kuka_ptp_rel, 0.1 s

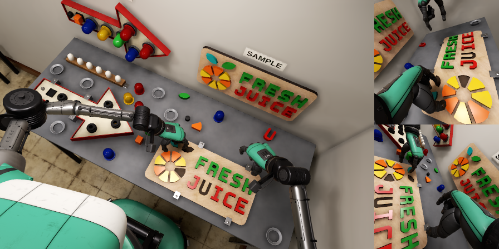R joints 48 75 -44 106 96 -59 -29, 478 -291 143, 0 0 -100, 64 77 0, 44, tips 15 6 125, 15 87 126, 7 43 74, -10 40 66, -21 39 60. L joints 75 37 -91 103 74 -42 16, 435 -32 57, -17 -13 -98, -58 82 -1, 36, tips 15 -11 124, 14 -81 125, 6 -43 74, -10 -40 66, -21 -40 59. Torso joints 285. Base. Camera 158 -150 960, 39 12 -91, 43 -90 7

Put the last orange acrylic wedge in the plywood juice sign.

R: PTP_REL {A1 0.00, A2 -0.02, A3 0.00, A4 -0.06, A5 0.02, A6 -0.01, A7 -0.04}
R: GRIP(43.8)
L: PTP_REL {A1 0.36, A2 -3.39, A3 0.73, A4 -5.91, A5 2.88, A6 -0.84, A7 -6.50}
L: GRIP(36.0)
L: SET_little({little_x 0.0, little_y 1.1, little_z 1.2})
